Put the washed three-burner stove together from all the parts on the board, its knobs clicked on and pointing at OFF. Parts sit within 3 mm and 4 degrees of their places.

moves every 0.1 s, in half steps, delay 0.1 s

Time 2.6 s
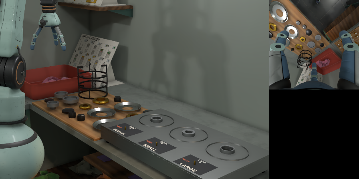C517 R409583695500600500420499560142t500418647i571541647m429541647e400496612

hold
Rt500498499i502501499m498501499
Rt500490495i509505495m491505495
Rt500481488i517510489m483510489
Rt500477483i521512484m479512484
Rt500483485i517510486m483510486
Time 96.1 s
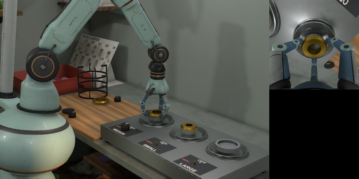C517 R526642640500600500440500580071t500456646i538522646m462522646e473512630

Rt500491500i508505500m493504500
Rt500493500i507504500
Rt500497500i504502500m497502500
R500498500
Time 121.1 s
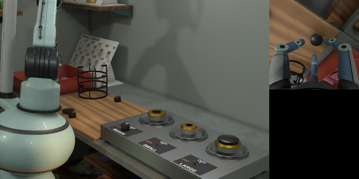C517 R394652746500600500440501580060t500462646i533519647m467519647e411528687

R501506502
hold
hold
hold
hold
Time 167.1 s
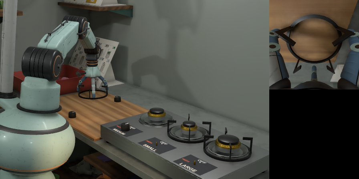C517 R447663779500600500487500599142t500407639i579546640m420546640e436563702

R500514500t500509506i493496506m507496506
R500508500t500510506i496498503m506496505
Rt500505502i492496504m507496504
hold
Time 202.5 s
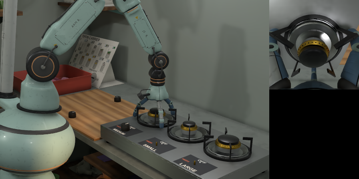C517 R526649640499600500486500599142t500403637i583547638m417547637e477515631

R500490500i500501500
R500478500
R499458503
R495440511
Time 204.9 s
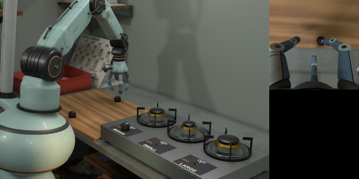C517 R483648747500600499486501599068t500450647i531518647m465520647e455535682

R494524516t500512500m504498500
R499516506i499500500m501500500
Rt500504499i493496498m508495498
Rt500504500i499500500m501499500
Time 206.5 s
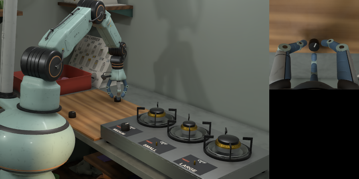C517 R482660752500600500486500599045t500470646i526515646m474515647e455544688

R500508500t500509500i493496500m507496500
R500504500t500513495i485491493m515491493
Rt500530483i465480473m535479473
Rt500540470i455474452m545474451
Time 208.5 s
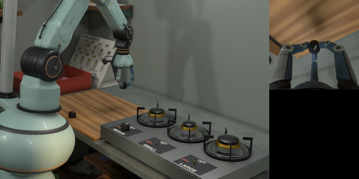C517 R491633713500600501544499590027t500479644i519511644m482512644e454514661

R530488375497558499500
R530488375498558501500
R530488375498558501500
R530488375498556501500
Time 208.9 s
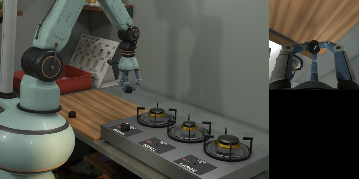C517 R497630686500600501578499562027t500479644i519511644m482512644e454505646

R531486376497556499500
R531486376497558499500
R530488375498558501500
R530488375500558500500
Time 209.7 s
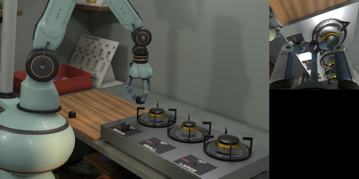C517 R510624632500600502598500480027t500479644i519511644m482512644e451498625

R532490375497558499500
R531494374497558499500
R532502375498556501500
R531516376498556501500
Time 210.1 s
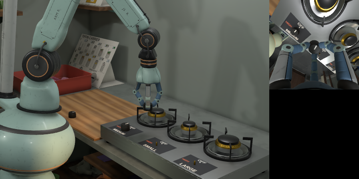C517 R516622604500600502580501441027t500479644i518512644m482511644e454499617

R531532384498554501500
R523550405497544499500
R518562433497530499500
R512558463497516499500
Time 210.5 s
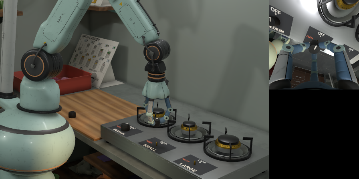C517 R521630582500600502554502416027t500479644i518512644m482511644e465504607

R506548484497506499500
R502532496
R500516500500500500500
R500508500
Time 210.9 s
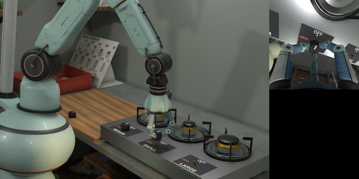C517 R522639578500600501550501413027t500479644i518512644m482511644e473510602

hold
hold
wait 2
R500504500497500499500
R500510500496498498500
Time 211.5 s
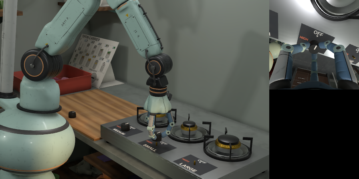C517 R522640578500600501550501413027t500479644i518512644m482511644e473510602

R500516500
R499520498
R499520498m544475454
R500520500
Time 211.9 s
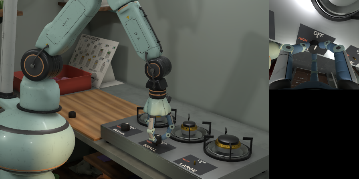C517 R522643578501600500551499414027t500479644i518512644m482511644e475512602

R500524500
R500528500
R500532500t500536473m543473455
R500536500
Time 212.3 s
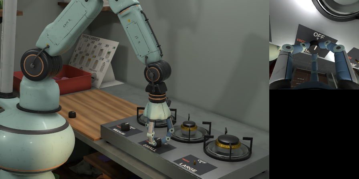C517 R522646578501600499551499414027t500479644i518512644m482512644e477513601

Ri457474457m543474457
R500530500
R500516500
R500504500
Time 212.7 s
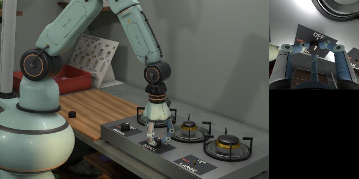C517 R523646578502600499551499414027t500479643i518511643m482511643e477514601

R500500500
R500500500
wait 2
Rt500521490i474484483m527484483
Rt500501500i499500500m501500500
Rt500498500i501501500m499501500
Rt500497500i502501500m498501500
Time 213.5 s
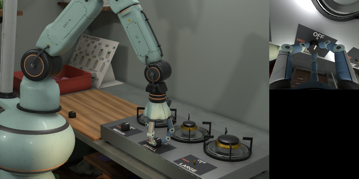C517 R523646578501600499551499414029t500477644i519511644m481512645e477513601

Rt500498499
R500500500
hold
Rt500502500
Rm500500499
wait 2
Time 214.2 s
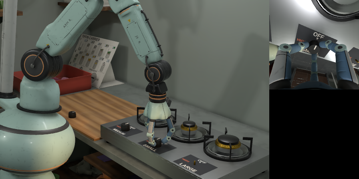C517 R523646578501600500551499414034t500476643i521513645m479513644e477513601

R500490500
R499476503
R499458510
R498446523t500497501i503502500m497502501
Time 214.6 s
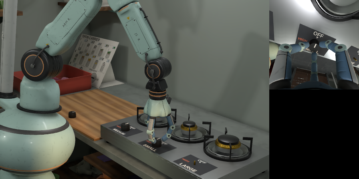C517 R522642578501600500550499414033t500476643i521513644m479513644e475512602

R498442552t500495502i505503501m495502502
R495446583t500494503i505503502
R490460608t500495502m496502502
R483478619i502501501
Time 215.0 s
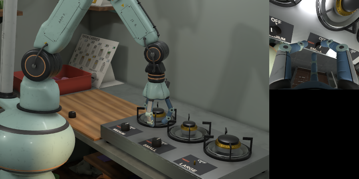C517 R522630592501600499550499414043t500471646i526515646m474515646e466505609

R478492625
R472498627t500499500
R463502625i501500500
R457504623
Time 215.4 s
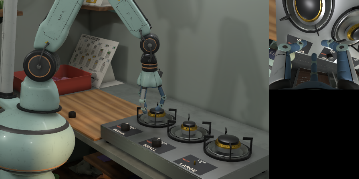C517 R516628619501600499550499414047t500469646i527516646m473516647e459501620

R447506619
R440506616
R432506610
R424506606501500502500
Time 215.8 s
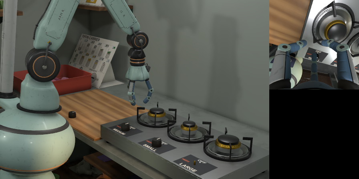C517 R504630645501600499550499414048t500468646i528516646m473516647e453499628

R415504600
R408504593
R401506585
R396506579
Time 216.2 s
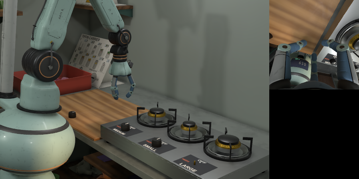C517 R485630666501600499550498414048t500468646i528516646m473516647e446498634

R390506573
R387508565
R383514556
R380522551
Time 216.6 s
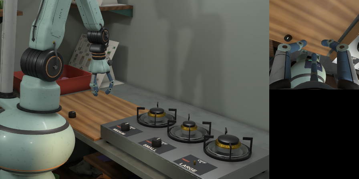C517 R461632681501600499550499414048t500468646i528516646m473516647e439497638

R383536544
R390548537
R411562525
R438568515
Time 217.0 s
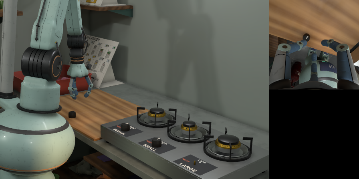C517 R437640690501600499551499414048t500468646i528516646m473516647e434500648

R465562509
R483550504
R494532499
R499518498
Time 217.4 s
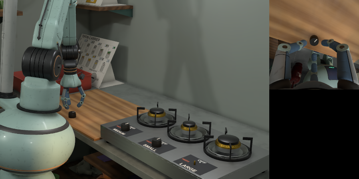C517 R430652692500600499550499414048t500468646i528516646m473516647e433507663

R500508500
hold
hold
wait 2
R503512501
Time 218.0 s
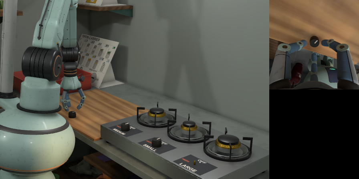C517 R430654692500600500550500414048t500468646i528516646m473516647e433509665

R504524499
R503528501
R501528502
R501522502t500509498i488493496m513493496
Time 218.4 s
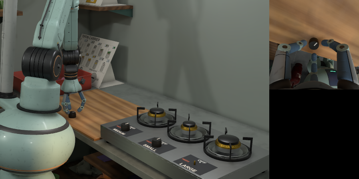C517 R431658692500600499550500414048t500468646i528516646m473516647e434512669

R500514500501500502500t500504500i496498500m504498500
R500506500t500510501i491495501m509495501
Rt500505499i494496498m507496498
Rt500522489i473484483m528484482
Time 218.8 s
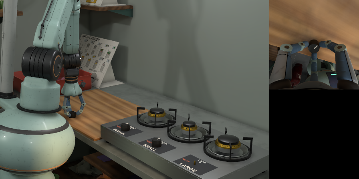C517 R431661692499600500550500414034t500475646i521512646m479512646e435515672

R500502500t500536475i458476461m542475460
Rt500540470i455475453m544474452
Rt500539471m544474454
hold
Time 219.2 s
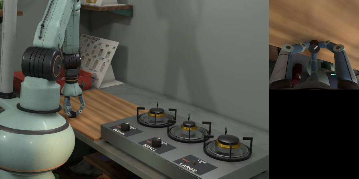C517 R431662692499600500550500414027t500478645i519511645m482511645e435515672

Rt500537473i456474454
R500496500
R500490500
R500478500501500497500
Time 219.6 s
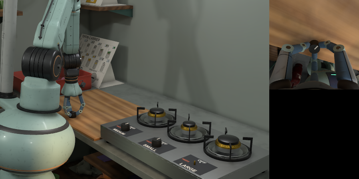C517 R431661692499600500550500414027t500479644i519511645m482512645e435514672

R500460500
R502438499
R505418497
R525408491498498501500
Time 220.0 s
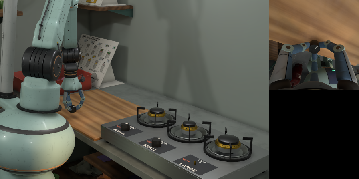C517 R431653692501600500550500414027t500479644i519511645m482512645e433508664

R557410484
R585426477500496500500
R603448467500496500500
R610468460500496500500
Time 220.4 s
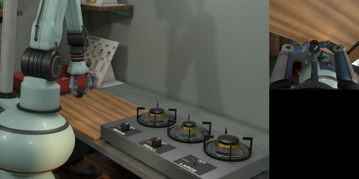C517 R442634689500600501552501415027t500479644i519511645m482512645e434498643

R615480457499496498500
R617488451499496498500
R616496447499494498500
R613500442
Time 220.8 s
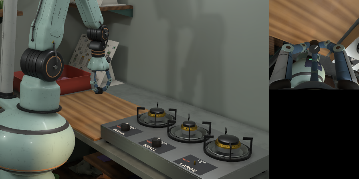C517 R466628679499600501554502416027t500479644i519511645m482512645e438496635

R609500437496496498500
R608500431499494498500
R605500427499494498500t500536474m543472453
R601500424
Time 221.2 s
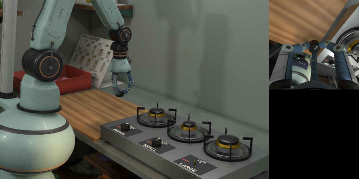C517 R490628666499600501558502418027t500479644i519511645m482512645e446498633

R598500416499496498500
R593500412499494498500
R588502408
R583502404497496499500
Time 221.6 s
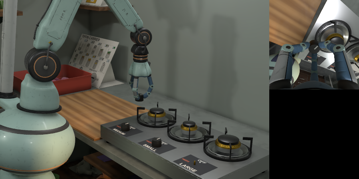C517 R510627648499600502561502421027t500479644i519511645m482511645e455501630

R578500400497494499500
R572500395
R565502392499496498500
R560502388499496498500
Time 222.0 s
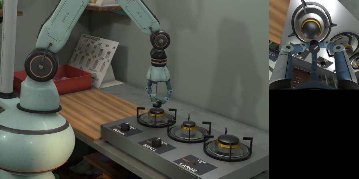C517 R527626627499600502563502423027t500479644i519511645m482511645e465505623

R556500386499496498500
R550500383497496499500
R542500383497496499500
R538500381499494498500
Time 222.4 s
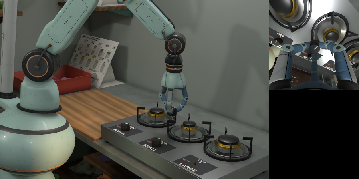C517 R539626603499600502566502425027t500479644i519511645m482511645e473510613

R533500380
R527500379498496501500
R523500379498496501500
R520504379499496498500
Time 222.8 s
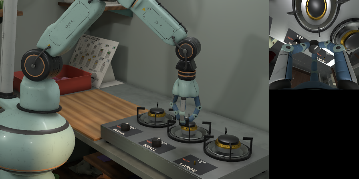C517 R547626576499600502568502427027t500479644i519511645m482511645e480516601

R515514377499496498500
R511528390499496498500
R506542412498496501500
R503548440
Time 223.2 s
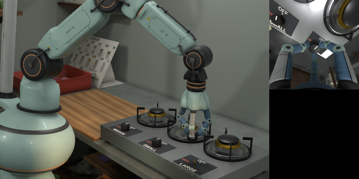C517 R550629550499600502571502429027t500479644i519511645m482511645e485525587

R502548470
R499538488499500498500
R501524497
R500512500
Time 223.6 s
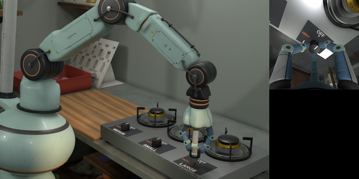C517 R551639541499600502572502430027t500479644i519511645m482511645e489532581

hold
hold
hold
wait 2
R501504502498498497500
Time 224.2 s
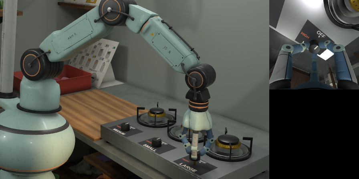C517 R551640541499600501571502430027t500479644i519511645m482511645e489533581

R499510503494498494500
R501512502495498496500
R500514500
R500516500t500536475i456475453m544473453
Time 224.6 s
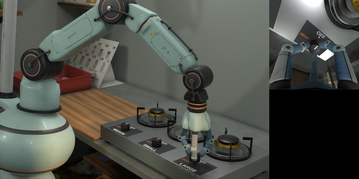C517 R551642542502600499572498431027t500479644i519511645m482511645e489532582

R500518500
R500524500
R500528500
R500530500
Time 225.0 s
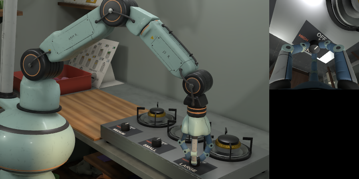C517 R551645541502600498572498431027t500479644i518512644m482511645e490534581

R500536500t500537473i457474456m544474454
hold
R500530500
R500516500
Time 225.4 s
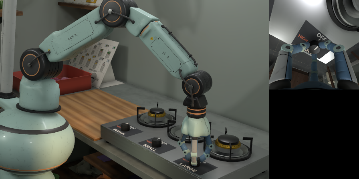C517 R551646541502600498572497431027t500479643i518512644m482511644e490534581

R500502500
R500500500
R500498500
hold
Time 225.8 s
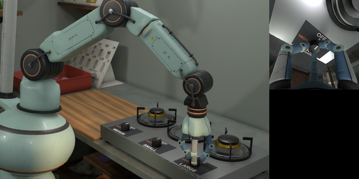C517 R551646541501600498572498431027t500479644i518511644m482511645e490534581

hold
Rt500521489i473484483m527484482
Rt500501500i499500500m501500500
Rt500498500i501501500m499501500
Rt500497500i503502500m497502500
Rt500497499
hold
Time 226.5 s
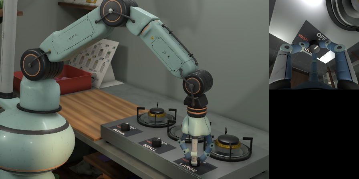C517 R551645541502600498572498431033t500475644i521513645m479513645e490534581

Rt500499500i502501500m497502500
Rt500497502i504502501m496502501
Rt500496502i504502501m495502501
Rt500496502i504501501
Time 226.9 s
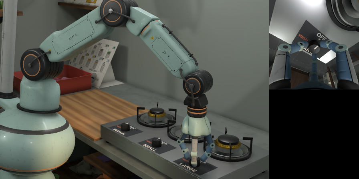C517 R551645541502600499572498431041t500472645i524515646m476515646e490534581

hold
Rt500498501
hold
R500494500i501501500
R500484500
R498466501
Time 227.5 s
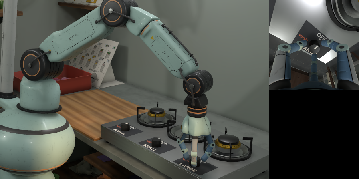C517 R551645541502600499572498431047t500468647i527515646m473516646e490534581

R497448502
R491432504t500488500i510506500m489506500
R484424508t500476500i521512500m478512500
R476422511t500467500i529517500m470517500
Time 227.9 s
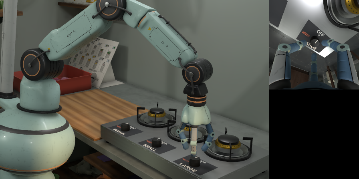C517 R550634542502600498572498431052t500465647i530517646m471517646e486528583

R471424514t500464500i532519500m467519500
R466426518t500473499i525514499m475515499
R461430521i514508499
R455434523
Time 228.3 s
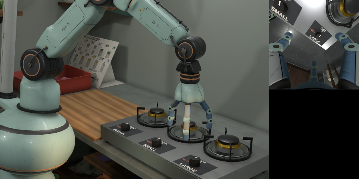C517 R544618545502600498572497431137t500423647i566538647m434538647e477517588

R452434525
R456448524
R466470518
R478490510
